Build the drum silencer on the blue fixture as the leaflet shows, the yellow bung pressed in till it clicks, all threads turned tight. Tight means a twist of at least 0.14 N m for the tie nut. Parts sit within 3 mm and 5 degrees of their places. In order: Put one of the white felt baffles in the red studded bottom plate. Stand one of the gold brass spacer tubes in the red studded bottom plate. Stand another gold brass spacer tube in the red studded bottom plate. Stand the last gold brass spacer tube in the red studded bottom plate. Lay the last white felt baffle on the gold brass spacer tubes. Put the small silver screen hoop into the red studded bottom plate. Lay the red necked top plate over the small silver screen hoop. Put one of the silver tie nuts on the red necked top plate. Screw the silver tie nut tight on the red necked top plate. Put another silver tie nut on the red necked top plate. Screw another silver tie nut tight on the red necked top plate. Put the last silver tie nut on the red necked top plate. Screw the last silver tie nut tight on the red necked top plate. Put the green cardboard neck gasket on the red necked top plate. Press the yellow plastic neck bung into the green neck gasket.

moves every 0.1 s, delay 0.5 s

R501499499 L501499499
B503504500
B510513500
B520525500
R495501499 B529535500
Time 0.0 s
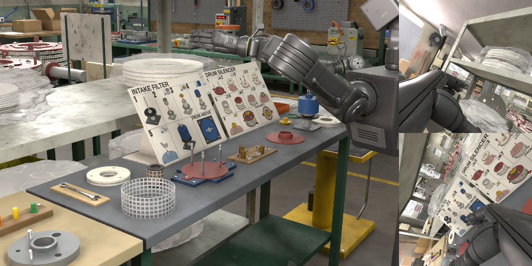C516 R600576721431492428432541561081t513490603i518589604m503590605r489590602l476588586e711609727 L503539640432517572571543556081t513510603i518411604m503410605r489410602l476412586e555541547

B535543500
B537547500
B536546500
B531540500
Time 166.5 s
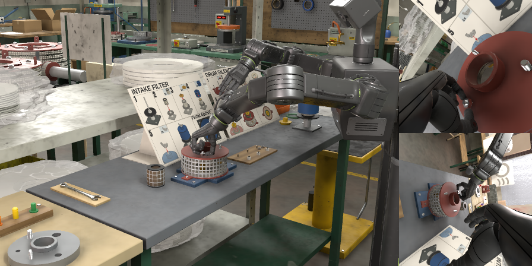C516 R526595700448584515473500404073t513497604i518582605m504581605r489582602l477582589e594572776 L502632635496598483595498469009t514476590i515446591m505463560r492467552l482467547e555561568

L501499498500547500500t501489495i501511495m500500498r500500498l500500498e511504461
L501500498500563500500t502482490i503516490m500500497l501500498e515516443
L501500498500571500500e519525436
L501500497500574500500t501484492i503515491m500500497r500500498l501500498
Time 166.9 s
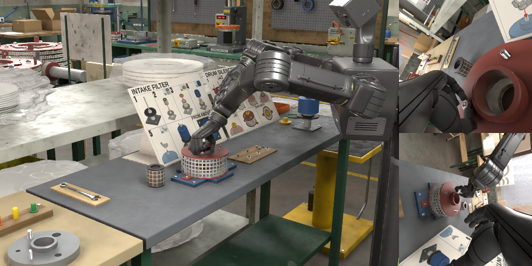C516 R526595700448584514473500404073t513497604i518582605m504581605r489582602l477582589e594572776 L502632635506598483595499531005t514474590i516449591m505463562r491466555l482467550e549555586

L501500497501556501500t500491496i501509496m500500499r500500499l500500499e516523458
L500500498501514502500t499500500i500501500m500500501r500500501l500500501
L500500498501473502500t499502500i499500500
L500501498501444501500t499503500i500499499l500500501
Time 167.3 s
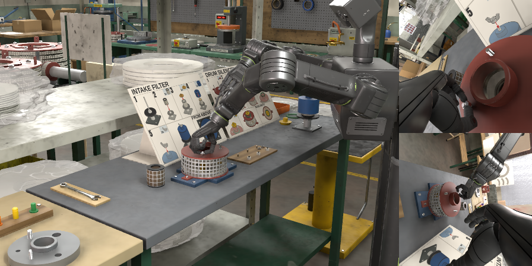C516 R526595700448584514473500404073t513497604i518582605m504581605r489582602l477582589e594572776 L502632635499598481599499488003t516472589i515450591m505463560r492466554l482467548e552554580

L501500500500431501500t500503500i500498499e478495548
L502500501500427501500e479477567
L502498501499436501500t499497500i500502500m500500502r500500501l500500501e485467569
L501497500498456502500t500488496i501510496m500500501r500499500l501500500
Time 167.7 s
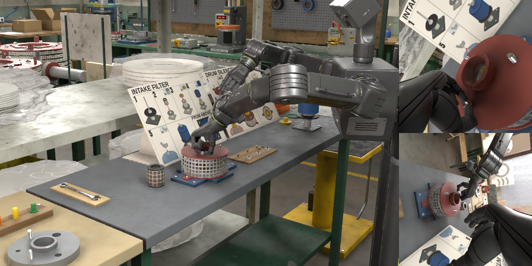C516 R526595700448584514473500404073t513497604i518582605m504581605r489582602l477582589e594572776 L502632635490598484582499443003t516472590i515450591m505463559r492467553l482467548e557560566

L501496499498486502500t501481490i503517490m500500498r500500498l500500498e499481525
L500497498499520501500t503479487i504519487l501500498e506488493
L501498499500547500500t503481489i504516490m500500497r500500498l501500498e511502462
L501498499500563500500t503483490i503515491m500500497r500500498l501500498e515515443
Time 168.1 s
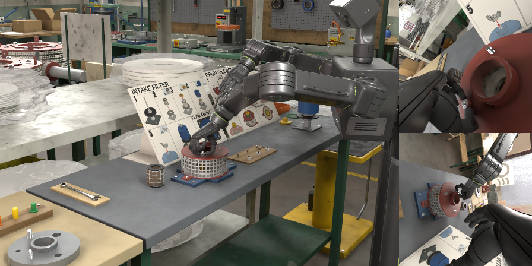C516 R526595700448584515473500404073t513497604i518582605m504581605r489582602l477582589e594572776 L502633635503598482600498507007t516475590i515448590m505463560r492467554l482467549e551560576

L501498498500571500500t502486492i502512493r500500498e519525435
L501498498501574501500t501490494i502508495m500500497r500500498l500500498
L501498498501556501500t500495497i500505498m500500499r500500499l500500499e517521457
L501498499501515502500t500499500i499501500m500500501r500500501l500500501
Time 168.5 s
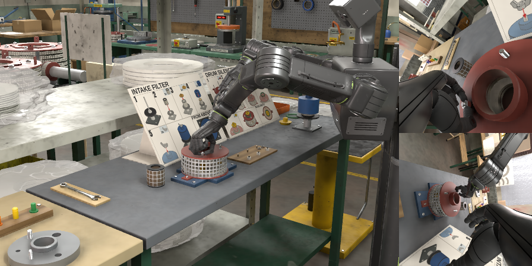C516 R526595700448584514473500404073t513497604i518582605m504581605r489582602l477582589e594572776 L502632635504598482598500521003t514472590i516451591m505463559r492467552l482467547e550553587

L501498499501473502500t499501500i499500500m500500502
L501499499500444501500t499502500i500499499
L501499500500431501500t500503500i500499499e478495548
L501499501500427501500t500503500i500498500e479477567
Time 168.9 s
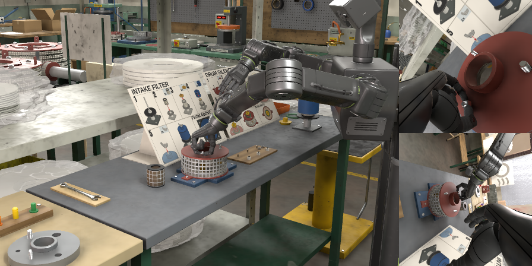C516 R526595700448584514473500404073t513497604i518582605m504581605r489582602l477582589e594572776 L502632635493598483587498451002t516471590i517450591m506463555r492467550l483467545e555557570

L501498501499436502500t500497499i500501500m500500505r500500504l500500504e485469569
L501497500498457502500t500491497i501506498m500500504r500499503l500500503e492472554
L501497499498487502500t501485493i502512494m500500501r500499500l500499500
L500497498499520501500t502481490i503516491m500500497r500500497l500500498e506487493
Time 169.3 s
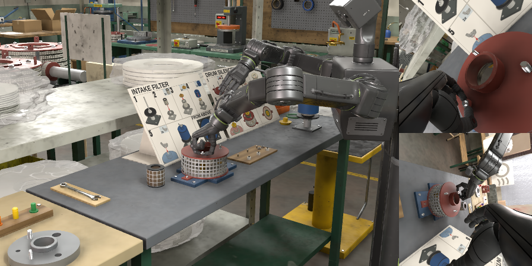C516 R526595700448584514473500404073t513497604i518582605m504581605r489582602l477582589e594572776 L502632635496598482595499470005t515473591i515449591m506463557r492467551l482467546e555561568

L500498499500547500500t502484491i503513493r500500498l501500498e511502461
L501498499500563500500t501489494i501508496m500500497r500500498l501500498e515519441
L501498498500571500500t501490494i502507496m500500497r500500498
L501498498501574500500t500491495i501506497r500500498l500500498e521523441
